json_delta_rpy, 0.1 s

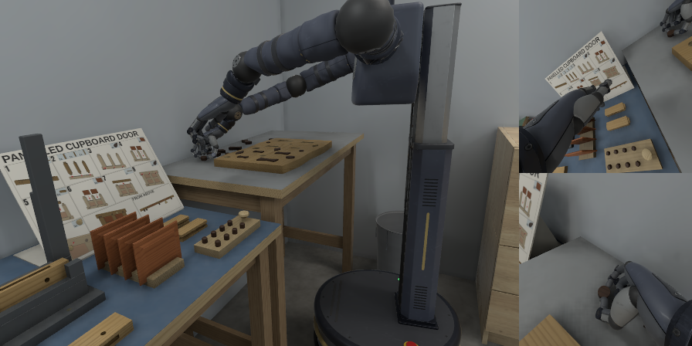R 685 56 849, -4 41 -91, 100 9 0, 10, tips 17 30 106, 18 64 107, 6 44 64, -10 43 57, -22 42 52. L 467 385 972, 0 0 -100, -100 0 0, 0, tips 64 -96 80, 23 -81 105, 5 -84 111, -13 -78 106, -32 -69 91. Base. Camera 92 1173 1133, 30 -91 -27, -95 -30 -5

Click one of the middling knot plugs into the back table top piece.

{"right": {"position": {"x": 0.1, "y": 0.1, "z": -1.6}, "rotation": {"roll": 0.1, "pitch": 0.2, "yaw": 0.1}, "grip": 0.00, "thumb": {"thumb_x": -0.7, "thumb_y": -1.5, "thumb_z": 0.8}, "index": {"index_x": -0.8, "index_y": 1.2, "index_z": 0.7}, "little": {"little_x": -0.4, "little_y": 0.0, "little_z": -1.2}}}
